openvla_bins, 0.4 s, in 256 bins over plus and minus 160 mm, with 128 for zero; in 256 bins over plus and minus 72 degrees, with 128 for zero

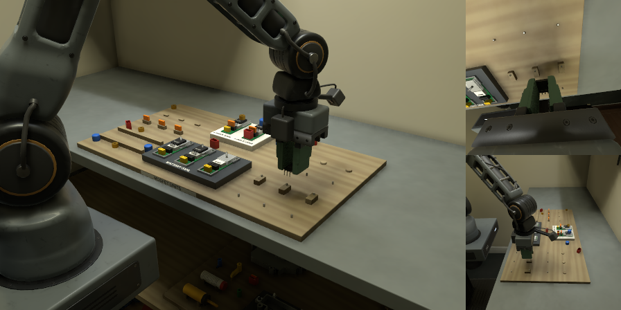R 104 12 783, 2 90 43, 77 26 -58, 19. Base. Camera 426, -2 -90 -43

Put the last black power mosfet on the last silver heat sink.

72 109 168 128 129 128 0 128 128 128
